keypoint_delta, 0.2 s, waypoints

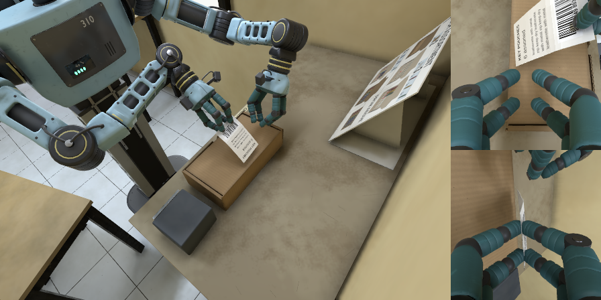R -77 479 470, 57 64 -51, 48 -77 -43, 0, tips 19 -9 128, 19 2 127, -19 4 128, -19 -8 129. L 24 506 500, -37 82 -44, -76 0 65, 12, tips 19 14 131, 19 -14 131, -19 -15 131, -19 14 131. Base. Camera 659, -12 78 62, 99 16 0

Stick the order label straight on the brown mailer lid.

R500507507491503495494496490t500508497i500487492m500483490r500517491 L500500500497500503503500497t500500500i500499500m500500500r500500500
